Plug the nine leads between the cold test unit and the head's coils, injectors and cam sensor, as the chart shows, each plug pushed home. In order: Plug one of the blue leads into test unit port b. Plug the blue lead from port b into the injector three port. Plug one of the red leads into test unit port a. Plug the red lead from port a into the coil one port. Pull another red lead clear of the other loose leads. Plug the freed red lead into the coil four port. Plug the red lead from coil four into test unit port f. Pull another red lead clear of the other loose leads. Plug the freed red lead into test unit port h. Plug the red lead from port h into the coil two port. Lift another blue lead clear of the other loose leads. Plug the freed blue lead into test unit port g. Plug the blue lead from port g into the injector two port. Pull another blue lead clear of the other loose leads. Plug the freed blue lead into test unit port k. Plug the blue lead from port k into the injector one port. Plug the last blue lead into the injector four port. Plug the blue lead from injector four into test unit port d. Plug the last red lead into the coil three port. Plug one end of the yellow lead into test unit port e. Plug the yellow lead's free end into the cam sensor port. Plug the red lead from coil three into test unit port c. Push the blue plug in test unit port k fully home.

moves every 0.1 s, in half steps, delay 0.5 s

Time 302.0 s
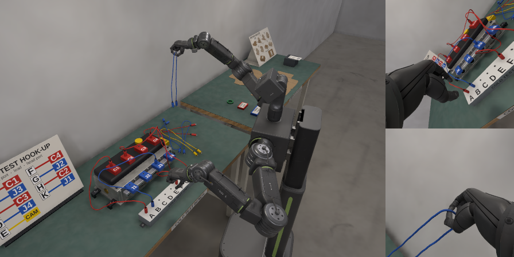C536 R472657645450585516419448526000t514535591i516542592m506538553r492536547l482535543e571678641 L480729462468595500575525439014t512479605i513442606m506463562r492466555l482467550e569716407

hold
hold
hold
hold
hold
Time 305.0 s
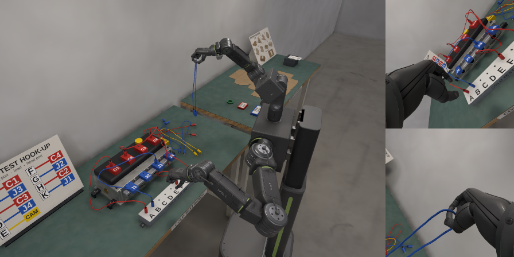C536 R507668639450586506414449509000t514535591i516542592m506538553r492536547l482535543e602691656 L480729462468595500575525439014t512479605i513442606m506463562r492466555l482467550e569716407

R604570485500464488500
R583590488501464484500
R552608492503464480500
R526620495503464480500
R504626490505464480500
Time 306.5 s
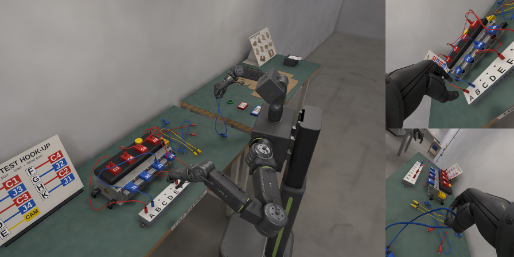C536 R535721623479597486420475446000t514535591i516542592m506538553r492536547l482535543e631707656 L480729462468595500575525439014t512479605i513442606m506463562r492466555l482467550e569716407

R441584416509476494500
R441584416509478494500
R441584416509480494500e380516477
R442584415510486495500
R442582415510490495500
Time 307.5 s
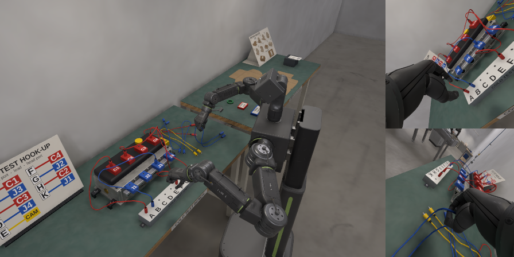C536 R512755591496600493440492420000t514535591i516542592m506538552r492536547l482535543e589711656 L480729462468595500575525439014t512479605i513442606m506463562r492466555l482467550e569717407

R446578424e426534433
R454568434e437534435
R461556445t503513492
R474534465t502506495i502495495m500500502r500499501l500500501
Rt500494499i499508499m500499506r500499503l501499505
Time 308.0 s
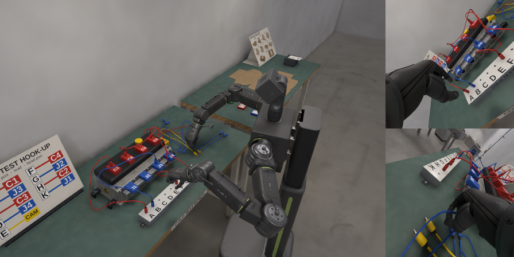C536 R498775572501600500442500419000t514535591i516542592m506538553r492536547l482535543e564719642 L480729462468595500575525439014t512479605i513442606m506463562r492466555l482467550e569717407

Rt500485501i497518500r500498507l500499504
Rt499485500i494518501m500499507r500499504l500498505
R502498501500500500500t500487501
Rt500494500r500500502
Rl501500501
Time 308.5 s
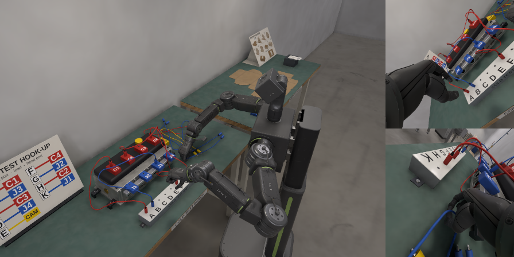C536 R491785562500600500441500419000t514535590i519542591m506537554r492536547l482535543e555724633 L480729462468595500575525439014t512479605i513442606m506463562r492466555l482467550e569717407

hold
Rr500500502
R502496501
R502478501
R502458501
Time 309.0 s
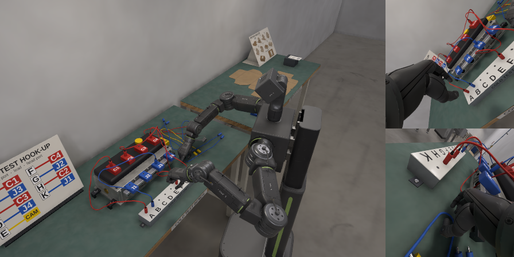C536 R490785562500600500441500419018t514518591i514561591m506536562r492534554l482532549e554725632 L480729462468595500575525439014t512479605i513442606m506463562r492466555l482467550e569717407

R502436501
R503426502
R502424501
R504432500
R503452499
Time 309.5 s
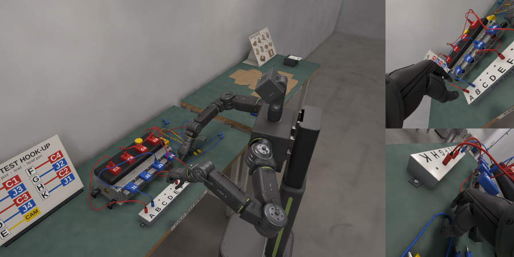C536 R490784562500600500441500419018t514518590i514561591m506536562r492534556l483533550e554724632 L480729462468595500575525439014t512479605i513442606m506463562r492466555l482467550e569717407

hold
R502490501
hold
hold
hold
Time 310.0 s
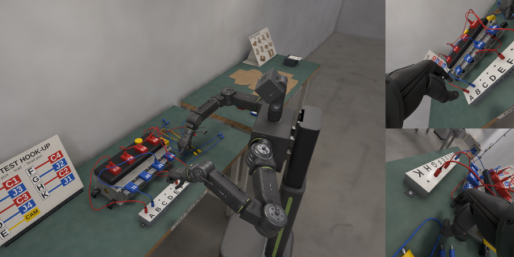C536 R490770562500600500441500419018t514518590i514561591m506536562r492534556l483533550e554718634 L480729462468595500575525439014t512479605i513442606m506463562r492466555l482467550e569717407

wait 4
R509476512498510503500t500501500e510478514
R519452526499518506500t500504499i500496499r500500499e528466531
R537432551496528510500t500502500i500498500r500499500e555456555
R553426573496534510500t500503500i500498500
R565432592496536510500t501507498i501494498m500500498r500500498l500500499
R572438604498536511500t500499500i500499500m499500500r500501500l500500501
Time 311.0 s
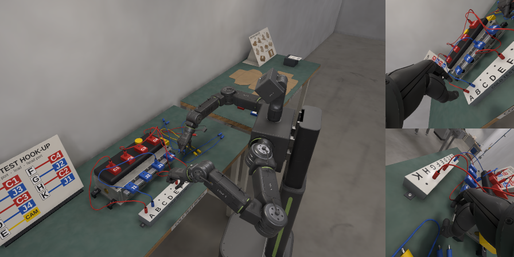C536 R490767562500600500440500420018t514518590i514561591m506536562r492534556l483533550e555716635 L480729462468595500575525439014t512479605i513442606m506463562r492466555l482467550e569717407

R576448609499534509500i500501501l500500501
R577452611499532509500r500500501
R578458612499530509500t500499501
R580460613502530508500
R580464613502528508500
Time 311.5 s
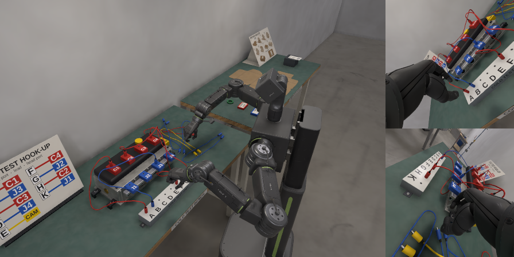C536 R499755574493600499426494433009t514524589i515556590m506536561r492534554l482533549e566709645 L480729462468595500575525439014t512479605i513442606m506463562r492466555l482467550e569716407

R580466613503528507500
R579468615503528507500
R579468615503528507500
R581470616503530507500
R582470615503530507500
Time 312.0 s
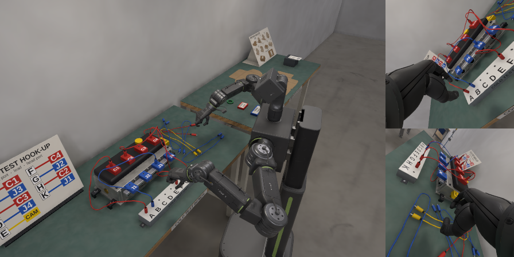C536 R516745599485599501413487453014t514521591i514558591m505536562r492534555l482533550e599707658 L480729462468595500575525439014t512479605i513442606m506463562r492466555l482467550e569716407

R581472616505530508500
R580472613505528508500e622518456 Le500502500
R579472615506528506500e612522452
R579472615506530506500e597524450
R579472615506532506500e588522449
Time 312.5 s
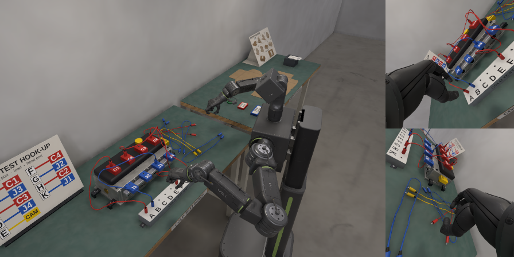C536 R530739620481598506406483470014t514521591i514558591m505536562r492534555l482533550e624708657 L480729462468595500575525439014t512479605i513442606m506463562r492466555l482467550e569716407

R578472612507532507500e574518449
R571474598507532507500e561514455
R560476582508528505500e543512465
R539484555505520503500
hold
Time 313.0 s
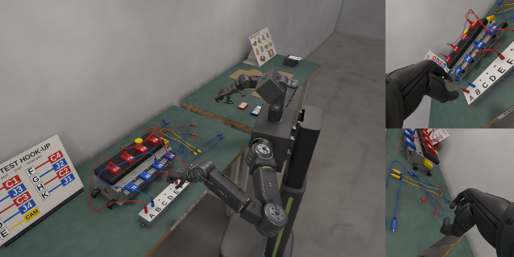C536 R547733646477596514403478491014t514521591i514558591m505536562r492534555l482533550e652712646 L480729462468595500575525439014t512479605i513442606m506463562r492466555l482467550e569716407

hold
hold
hold
hold
hold
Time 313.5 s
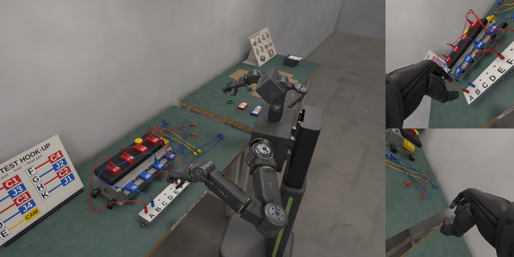C536 R558729660476595522403475506014t514521591i514558591m505536562r492534555l482533550e660714640 L480729462468595500575525439014t512479605i513442606m506463562r492466555l482467550e569716407

hold
R498500499
hold
hold
R501500498
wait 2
B496499500
B486496500
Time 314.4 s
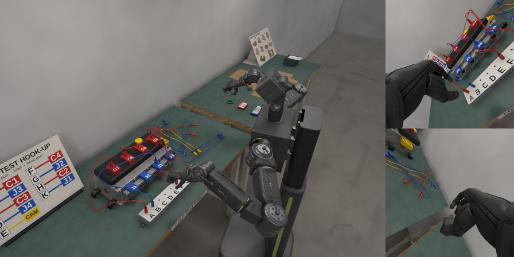C536 R558729661477595522404475507014t514521591i514558591m505536562r492534555l482533550e661714640 L480729462468595500575525439014t512479605i513442606m506463562r492466555l482467550e569716407

B471491500
B458487499
B449484499
B446483499
B449484500
B457487500
B469491500
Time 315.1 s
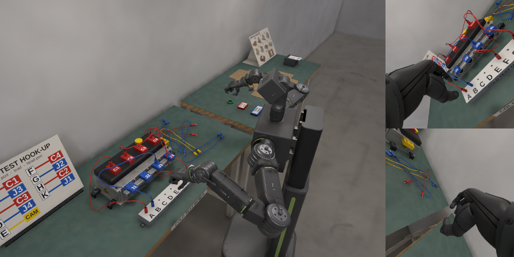C536 R565729660477595522403475507014t514521591i514558591m505536562r492534555l482533550e673714638 L487730461469595500575525439014t512479605i513442606m506463562r492466555l482467550e581717406

B484495500
hold
hold
hold
hold
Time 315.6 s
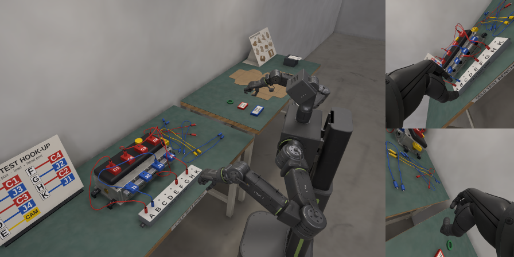C536 R593729658476595522404474507014t514521591i514558591m505536562r492534555l482533550e695714637 L514729459468595500575526439014t512479605i513442606m506463562r492466555l482467550e602716405

hold
hold
hold
L501484522504500498500
L506468546509500494500
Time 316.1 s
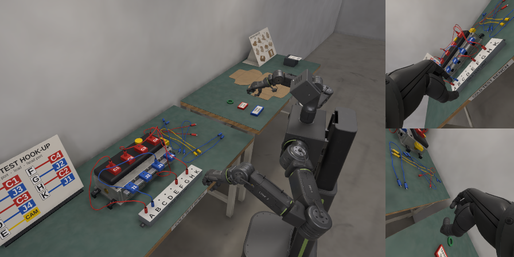C536 R595729658477595522403475507014t514521591i514558591m505536562r492534555l482533550e699714637 L517729459468595500575525439014t512479605i513442606m506463562r492466555l482467550e606716404

L512452578512502491500
L515446601516502489500
L516448618516502489500
L517454628516500486500
L518460634516500486500
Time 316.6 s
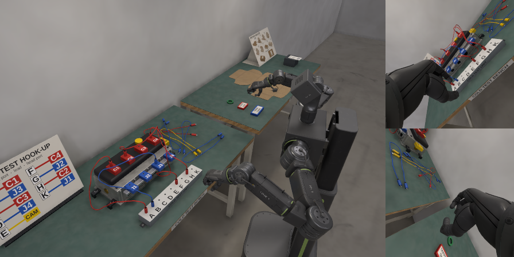C536 R596729658477595522404475507014t514521591i514558591m505536562r492534555l482533550e699714637 L518728461469595501575525439014t512479605i513442606m506463562r492466555l482467550e604716404

L519466636516500486500
L520470638515502488500
L520476638515502488500
L520480638515502488500e389456572
L522486639515500488500e394452583
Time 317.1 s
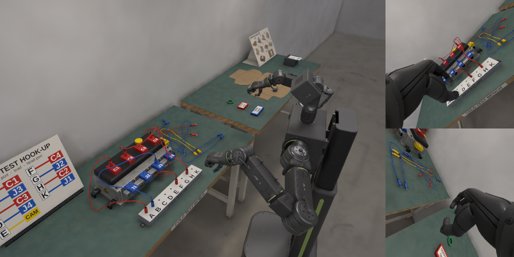C536 R596729658477595522404475507014t514521591i514558591m505536562r492534555l482533550e699714637 L521719480476596510577525441014t512479605i513442606m506463562r492466555l482467550e590711406

L522490639515500488500
L522494639513500487500
L521500640513502487500
L519506639513502487500
L520512638513500487500e430476619
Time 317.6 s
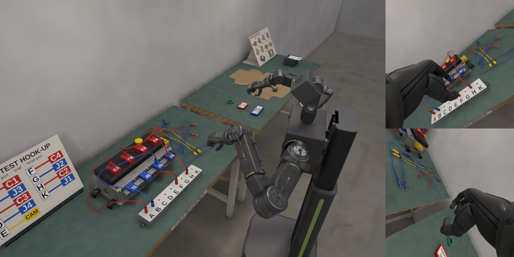C536 R596729658477595522404475507014t514521591i514558591m505536562r492534555l482533550e699714637 L525713509485597519579523443014t512479605i513442606m506463562r492466555l482467550e566703418

L521516636513500487500e440482623
L521522636510500487500e447488623
L521530636511500486500e455500625
L521538633511500486500e463510623
L520546630511500486500e472518621
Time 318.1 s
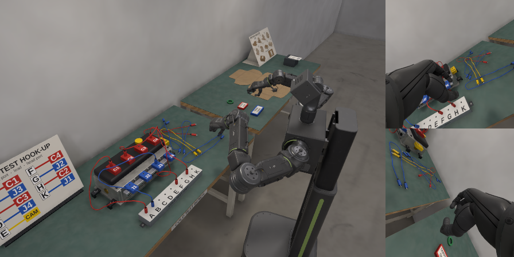C536 R596729658477595522404475507014t514521591i514558591m505536562r492534555l482533550e699714637 L529712538495596527581520445014t512479605i513442606m506463562r492466555l482467550e546694439

L518554627511500486500
L518562622511500486500
L517572617511500486500
L517584609508500486500
L515594601508500486500e502560591
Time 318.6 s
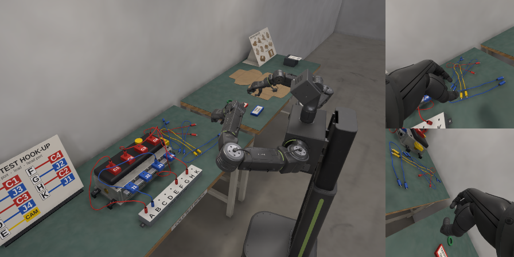C536 R596729658477595522404475507014t514521591i514558591m505536562r492534555l482533550e699714636 L534718569506594534583515446014t512479605i513442606m506463562r492466555l482467550e535693470

L514604591508500486500e508564582
L512614578508500486500
L510622567507498488500
L508630555507498488500
L509634543505498489500e520586540
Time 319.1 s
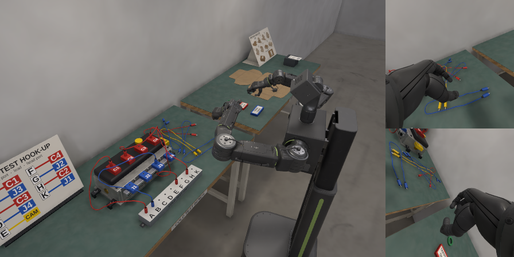C536 R596729658477595522404475507014t514521591i514558591m505536562r492534555l482533550e699714636 L539732594516591539584509447014t512479605i513442606m506463562r492466555l482467550e533702492

L506630528504500490500e520578529
L505616515504500493500
L501582506
hold
L499516497
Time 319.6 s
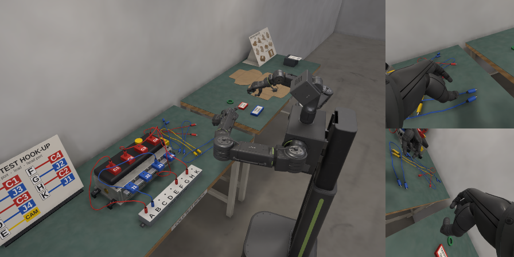C536 R596729658477595522404475507014t514521591i514558591m505536562r492534555l482533550e699715637 L541753609524587543585503447014t512479605i513442606m506463562r492466555l482467550e535715503

hold
hold
hold
hold
hold
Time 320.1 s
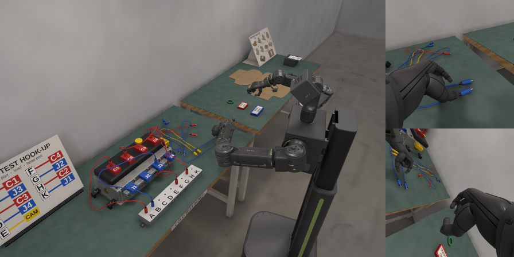C536 R596729658477595522404475507014t514521591i514558591m505536562r492534555l482533550e699714636 L543773614528585545585500447014t512479605i513442606m506463562r492466555l482467550e539727507

L498498496
hold
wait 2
L502498497
hold
hold
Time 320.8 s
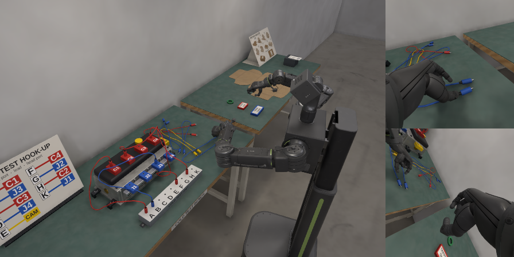C536 R596729658477595522404475507014t514521591i514558591m505536562r492534555l482533550e699714636 L542774613528585545585500447014t512479605i513442606m506463562r492466555l482467550e539728506

L507510504504500498500
L513522510509500494500
L517534518512500491500
L519540519515500491500
L516540517513498494500
L510536511
L508532510504500498500
L505530508e510512514
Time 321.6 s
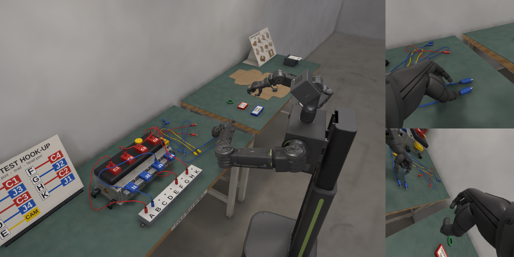C536 R596729658477595522404475507014t514521591i514558591m505536562r492534555l482533550e699714636 L543775614529584546585500447014t512479605i513442606m506463562r492466555l482467550e539729507

L504522505
hold
hold
Lt500497500i500503500
Lt499495500i500505500
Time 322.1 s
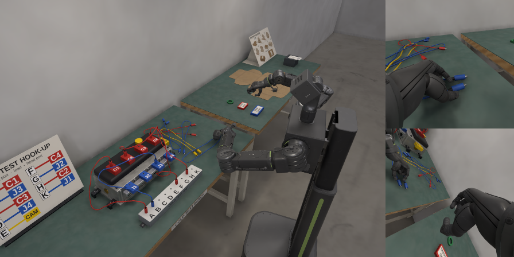C536 R596729658477595522404475507014t514521591i514558591m505536562r492534555l482533550e699714636 L546783618532579552585500448014t512479605i513442606m506463562r492466555l482467550e543738508

Li500506500
Lt499495500i500506500
Lt499495500i500507500
Lt499495500i500508500
Lt499495500i500509499
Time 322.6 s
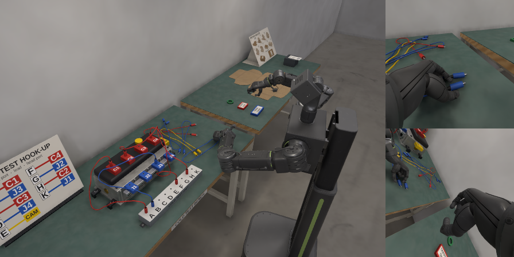C536 R596729658477595522404475507014t514521591i514558591m505536562r492534555l482533550e699714636 L546785619533579552585500447013t514478605i513442606m506463562r492466555l482467550e543738509

Lt499498500i500509499
Lt500491497i502514496l501500499
Lt501483493i503521491m500500497r500500498l501500498
Lt502476489i505526487
Lt501477490r500500497l501500498
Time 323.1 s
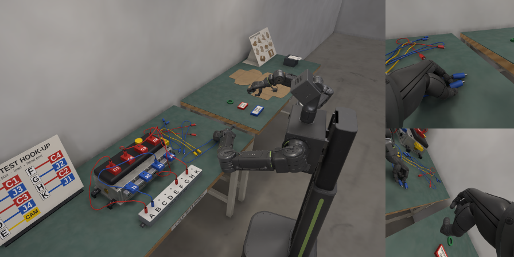C536 R596729658477595522404475507014t514521591i514558591m505536562r492534555l482533550e699714637 L546785619532579553585500447005t513472605i513447607m506463562r492466555l482467550e543738509

Li500524488m500500497l501500498
Lt502478491r500500498
Li504524489m500500497r500500498l500500498
L501504498
L501502498m500500498r500500498l500500498
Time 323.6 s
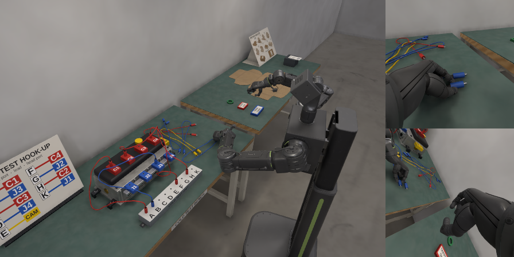C536 R596729658477595522404475507014t514521591i514558591m505536562r492534555l482533550e699714636 L546785619533579552585500447002t514471604i516450606m506463559r492466554l482467548e543738509

L501490498
L501476498m500500498r500499498l500499498
L502456497
L502442497t502484494i503518493m500499498r500499498
L502440497t501490497i502512496l500499499
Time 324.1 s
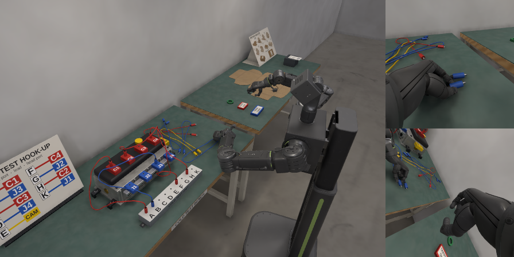C536 R596729658477595522404475507014t514521591i514558591m505536562r492534555l482533550e699714637 L546785619533579552585500447002t514471604i514451606m506463556r492467551l482467546e543738509

L502450497t501489497r500499499e490468501
L501466498t501488496
hold
hold
hold
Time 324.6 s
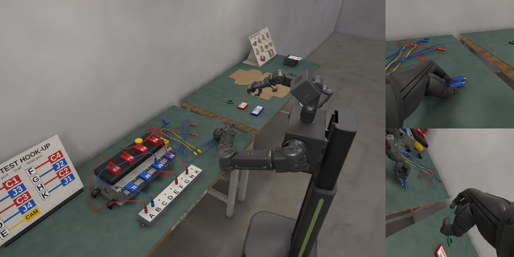C536 R596729658477595522404475507014t514521591i514558591m505536562r492534555l482533550e699714636 L546780619533579552585500447002t513471604i513450606m506463554r492466548l482466543e542735509

hold
hold
hold
L500474496499504506500
L498448492497508512500
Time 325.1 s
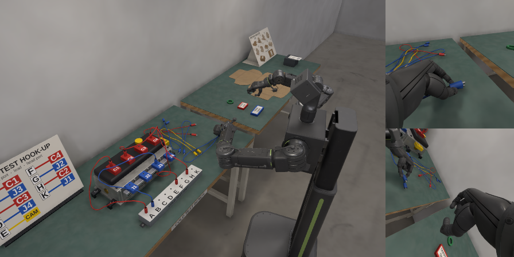C536 R596729658477595522404475507014t514521591i514558591m505536562r492534555l482533550e699714636 L546773619533579552585500447003t513472605i513450606m506462553r492465547l482465543e541731509

L493418484497516520500
L488398474496522526500e475416480
L477390457494526532500
L469392443492528535500t501487495i502513495r499499499
L463400430490530539500t501484494i502515494
L458412420490532539500t502482494i503518493
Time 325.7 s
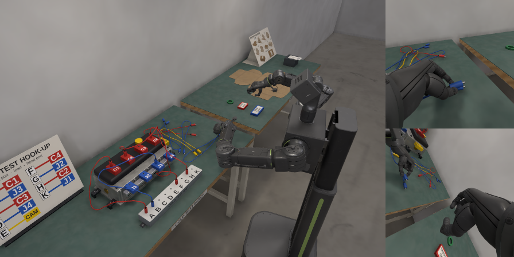C536 R596729658477595522404475507014t514521591i514558591m505536562r492534555l482533550e699714636 L546769618531580551584502445003t513472605i513450606m506462553r492465547l482465543e539727508

L454424410490532539500t502481493i504520492e488422417
L450434406490530539500t502479492i504522491e493430409
L447444399490530539500t503477490i505524489e499438403
L447452396490530539500e505450402
L444462392489530540500e510458400
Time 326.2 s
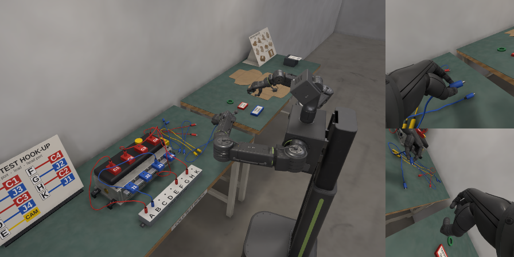C536 R596729658477595522404475507014t514521591i514558591m505536562r492534555l482533550e699714636 L541750610521588543572516432003t513471604i513450606m506462553r491464547l482465543e535712500

L443468391491530541500t502478491e516464399
L441476390491528541500
L440482388489528540500
L440490388489528540500
L439498386489528540500
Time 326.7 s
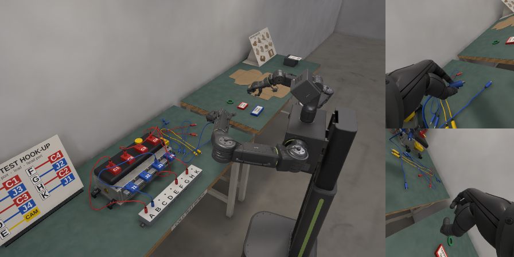C536 R596729658477595522404475507014t514521591i514558591m505536562r492534555l482533550e699714636 L530737591504594535549529418002t513471604i513450606m506462553r491464547l482465543e533698481

L440504388491528541500
L440510388491528541500
L442518389491526541500
L443524391491526541500e535532428
L445532395488526542500
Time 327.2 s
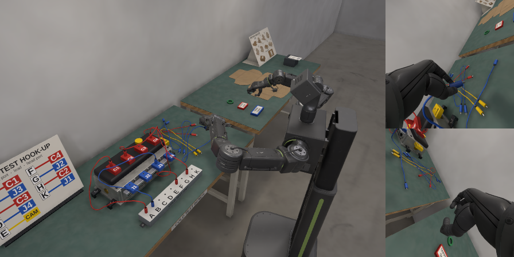C536 R596729658477595522404475507014t514521591i514558591m505536562r492534555l482533550e699714636 L517732570483594530522533408002t513471604i513450606m506462553r491464547l482465543e537693461

L446538398488526542500t501484494i503518493
L448546402490526543500t500489497i502512496
L452556407490526543500
L455566413490524543500t501488496
L460576421490524543500
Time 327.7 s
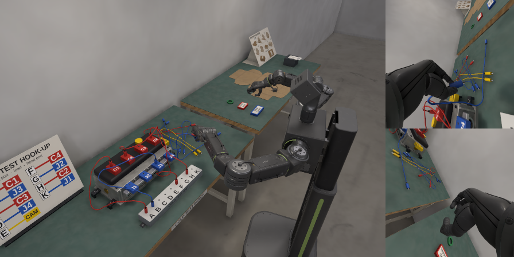C536 R596729658477595522404475507014t514521591i514558591m505536562r492534555l482533550e699714636 L504735547462587530495530405002t513471604i513450606m506462553r491464547l482465543e543699443

L467588432490524543500
L474596444491522541500
L484592462491518537500e511542493
L490580475492514528500e504534500
L496552488494508517500
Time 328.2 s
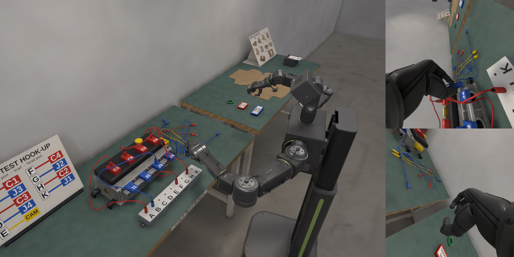C536 R596729658477595522404475507014t514521591i514558591m505536562r492534555l482533550e699714636 L491746527442574534468517407003t513472605i513450606m506462553r491464547l482465543e551711430

L500528496496504510500
hold
hold
hold
L501498498
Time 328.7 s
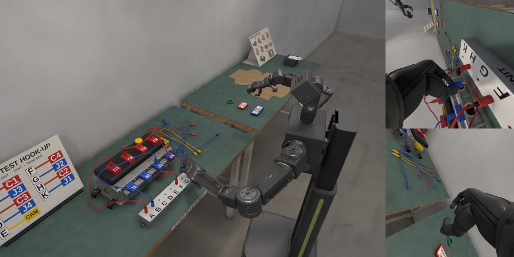C536 R596729658477595522404475507014t514521591i514558591m505536562r492534555l482533550e699714636 L486762518430561539454503411003t513472605i513450606m506462553r491464547l482465543e554718429

L503500499
L504504498503500499500
L506510499
L506512499506500499500
L506512499
L506512499
L504510498
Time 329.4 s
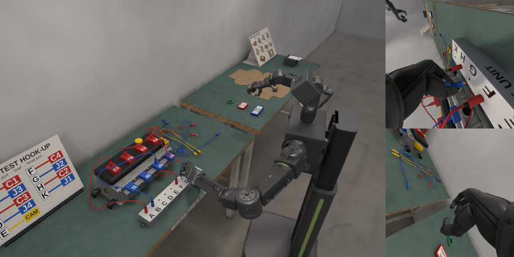C536 R596729658477595522404475507014t514521591i514558591m505536562r492534555l482533550e699714636 L486766518429558539452500412003t513472605i513450606m506462553r491464547l482465543e554720429

L503510499
L503508499501502498500
L501508498
L501510498
L498510499503500499500t503486495i502514495
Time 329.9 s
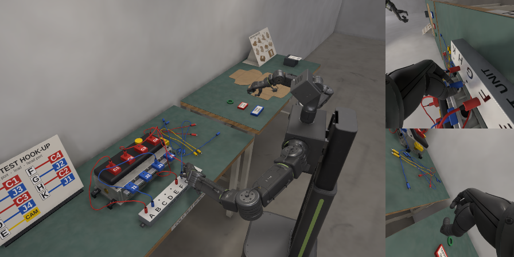C536 R596729658477595522404475507014t514521591i514558591m505536562r492534555l482533550e699714636 L487768517429558540452502412003t513472605i513450606m506462553r491464547l482465543e554722428

Lt504484494i503517494
Lt505482493i504519492
L501506498t505480492i504521491
Lt505479492i501525489
Lt506479491i497526487
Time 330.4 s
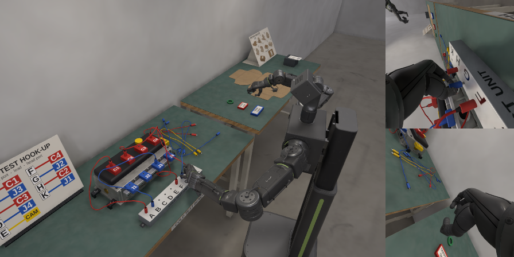C536 R596729658477595522404475507014t514521591i514558591m505536562r492534555l482533550e699714636 L487770517430558541451503413003t511471604i513450606m506462553r491464547l482465543e554723429

Lt508478491i502525489
Lt509478490
hold
hold
hold
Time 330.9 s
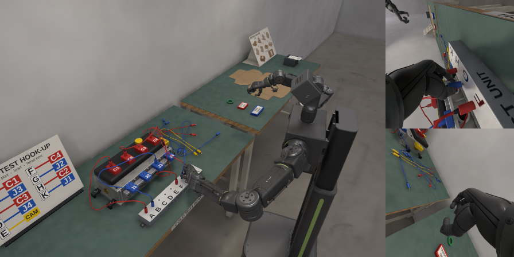C536 R596729658477595522404475507014t514521591i514558591m505536562r492534555l482533550e699714637 L487771518430558542451504413002t510470604i514450606m506462553r491464547l482465543e554724429

L499504497t510473487i505529485
L498508496501500498500t510472486i505530484
L498510496
L499512497
L498514499501500498500
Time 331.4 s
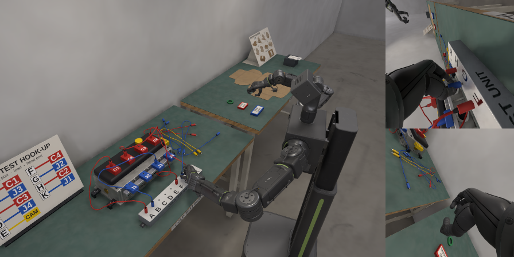C536 R596729658477595522404475507014t514521591i514558591m505536562r492534555l482533550e699714637 L487771517430558542451504413002t510470604i514450606m506462553r491464547l482465543e554724429

L497514501
L497514501501500498500
Lt512472486
L501514498
L500514496
